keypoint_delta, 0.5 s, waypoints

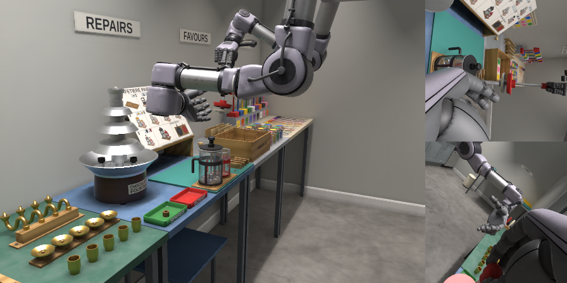R 57 46 1327, -12 96 -24, -28 -27 -92, 15, tips 16 31 124, 22 61 126, 5 61 125, -12 43 56, -28 40 51. L -9 101 1056, 81 -26 53, 31 -58 -75, 91, tips 15 6 125, 25 -100 125, 5 -100 125, -15 -99 121, -39 -99 105. Base. Camera 513, 0 23 97, 100 -1 0

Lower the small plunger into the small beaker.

R453432465477484451483486482t506541479i498476489m500479488r500500500l500499500 L473518545384394501498409480t500494501i500504501m500503500r500503500l500503502 B500500500
